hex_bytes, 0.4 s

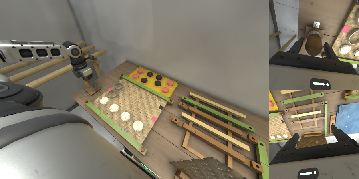R 404 126 78, 0 100 0, 85 0 -52, 110. L -282 393 402, 0 100 0, 80 0 -61, 70. Base. Head 31 49. Camera 1223, 0 75 66, 100 0 0

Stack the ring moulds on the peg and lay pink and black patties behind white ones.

80080080080080080000091695B51C8008057AF5CE800800800800800
